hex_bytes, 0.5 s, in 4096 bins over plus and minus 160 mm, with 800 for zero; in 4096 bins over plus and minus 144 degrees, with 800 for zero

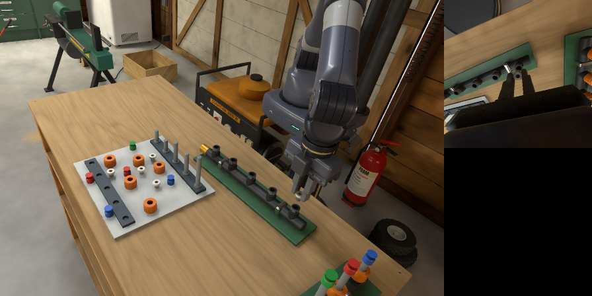R 222 468 480, 0 100 1, 58 1 -81, 18. Base. Camera 577, 6 60 80, 100 -10 0

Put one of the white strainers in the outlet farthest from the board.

7F380D976800800800DE3800800800
